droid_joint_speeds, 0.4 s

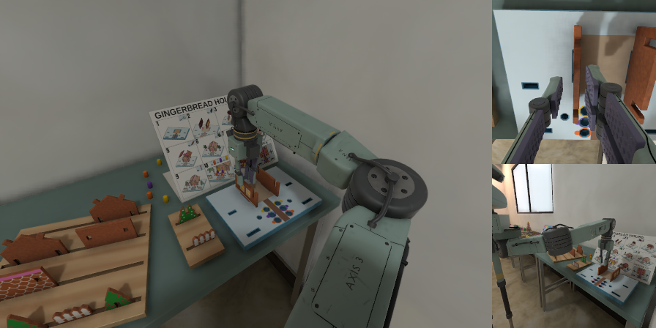R joints 58 103 -85 84 -77 96 5, 776 -144 102, 1 0 -100, 38 -93 0, 25. Torso joints 613. Base. Camera 242 -20 540, 80 -19 -57, -23 -97 0

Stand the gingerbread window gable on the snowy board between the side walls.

[-0.18, 0.14, 0.15, 0.16, 0.16, 0.10, 0.06, 0.79, 0.000, 0.000, 0.000, 0.000]
